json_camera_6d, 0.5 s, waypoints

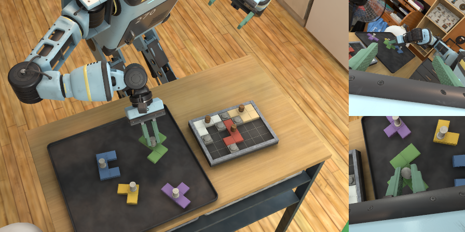R -67 75 1288, 23 92 31, -92 31 -24, 17. L 167 -331 1337, -59 68 -44, -77 -64 4, 110. Base. Camera 1984, 0 -61 -79
{"right": {"position": [-0.067, 0.075, 1.288], "rotation": [0.314, 0.229, -0.922, -0.921, 0.309, -0.237], "gripper": 0.017}, "left": {"position": [0.167, -0.331, 1.337], "rotation": [0.255, -0.357, -0.899, -0.767, -0.641, 0.037], "gripper": 0.110}, "base": [0.000, 0.000, 0.000]}

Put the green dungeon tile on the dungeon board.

{"right": {"position": [0.112, 0.039, 1.310], "rotation": [0.081, 0.275, -0.958, -0.995, 0.084, -0.060], "gripper": 0.000}, "left": {"position": [0.168, -0.331, 1.338], "rotation": [0.255, -0.357, -0.899, -0.767, -0.641, 0.037], "gripper": 0.110}, "base": [0.000, 0.000, 0.000]}
